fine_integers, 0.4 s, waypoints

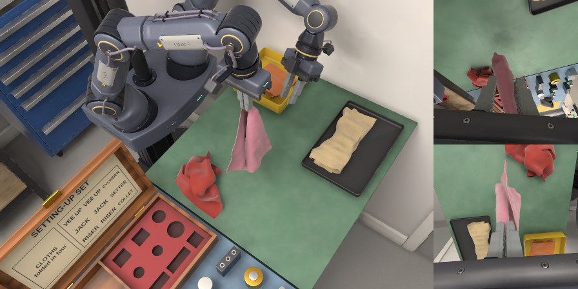R 524 -98 383, -1 3 -100, -100 1 1, 2. L 529 86 233, -3 -53 -85, 93 -34 17, 26. Camera 889 -548 1091, -41 38 -83, 78 62 -10
52405,-9790,38306,-21936,22203,430,194,52911,8601,23325,22123,14704,-4656,2632

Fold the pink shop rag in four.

52163,-10641,39385,-22844,22851,-1477,0,52828,7106,22218,19607,16751,-5950,2632
